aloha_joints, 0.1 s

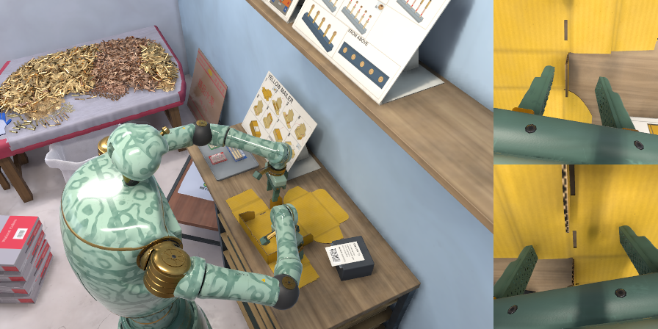R joints 71 29 -84 92 88 -95 79, 513 -123 33, 15 2 -99, -23 97 -1, 98. L joints 85 12 -90 57 118 -105 68, 567 95 81, -13 2 -99, 18 98 -1, 50. Torso joints 309. Base. Camera 21 -848 1346, 30 64 -71, 89 -46 -4
[1.487, 0.202, -1.567, 0.992, 2.063, -1.833, 1.195, 0.45, 1.243, 0.513, -1.458, 1.614, 1.528, -1.652, 1.386, 0.89, 0.309, 0.000, 0.000, 0.000]

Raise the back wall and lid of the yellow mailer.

[1.487, 0.120, -1.562, 0.812, 2.072, -1.821, 1.250, 0.45, 1.235, 0.479, -1.470, 1.611, 1.490, -1.659, 1.589, 0.99, 0.309, 0.000, 0.000, 0.001]
